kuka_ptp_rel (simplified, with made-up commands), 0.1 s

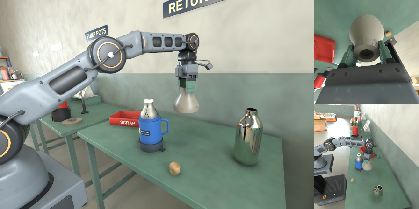R joints 23 52 36 0 93 -164, 613 -232 296, -1 1 -100, -62 -78 0, 57. Torso joints 462. Camera 21 -468 399, 80 54 -26, 55 -84 -4

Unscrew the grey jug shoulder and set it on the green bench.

PTP_REL {A1 0.40, A2 1.14, A3 1.76, A4 -0.02, A5 -2.98, A6 0.63}
GRIP(47.0)
